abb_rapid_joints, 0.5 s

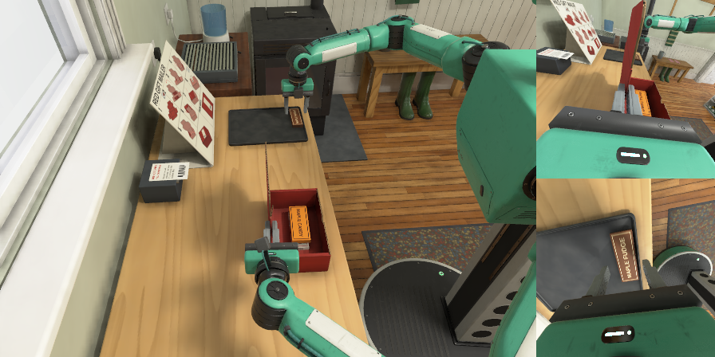R joints 67 69 -74 93 81 -84 -76, 588 -493 51, 0 0 -100, -99 -15 0, 61. L joints 47 49 -50 92 138 -56 103, 640 159 165, 8 -98 -17, -100 -8 2, 5. Torso joints 660. Base. Camera 604 674 836, 6 -71 -70, -100 -7 -1
T_ROB_R: MoveAbsJ [66.8,69.4,-73.5,93.1,81.2,-83.9,-75.8], vmax, fine, tool0;
T_ROB_R: g_MoveTo 61.4;
T_ROB_L: MoveAbsJ [47.1,49.1,-49.7,91.8,137.8,-55.5,103.4], vmax, fine, tool0;
T_ROB_L: g_MoveTo 5.2;
Set_torso [660.5];
Set_base [0.0,0.0,0.0];

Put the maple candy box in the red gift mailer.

T_ROB_R: MoveAbsJ [64.4,68.3,-74.1,91.0,80.3,-81.3,-77.1], vmax, fine, tool0;
T_ROB_R: g_MoveTo 50.3;
T_ROB_L: MoveAbsJ [47.2,49.1,-49.7,91.8,137.7,-55.5,103.5], vmax, fine, tool0;
T_ROB_L: g_MoveTo 0.0;
